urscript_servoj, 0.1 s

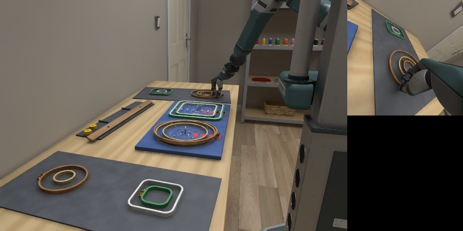R joints -48 50 101 -8 0, 457 458 24, 1 1 -100, 67 74 1, 0, tips 15 39 125, 21 53 126, 4 55 125. Torso joints 649. Base. Camera -926 350 400, 91 23 -34, 24 -97 0
servoj([-0.8326, 0.8707, 1.7579, -0.1416, -0.0002])
rq_move(254)
set_thumb([0.015, 0.039, 0.125])
set_index([0.021, 0.053, 0.126])
set_middle([0.004, 0.055, 0.125])
set_torso([0.649])
set_base([0.000, 0.000, 0.0000])

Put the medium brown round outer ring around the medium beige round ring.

servoj([-0.8316, 0.8182, 1.7831, -0.1322, 0.0008])
rq_move(255)
set_thumb([0.017, 0.056, 0.118])
set_index([0.020, 0.043, 0.122])
set_middle([0.004, 0.050, 0.123])
set_base([0.000, 0.000, -0.0002])
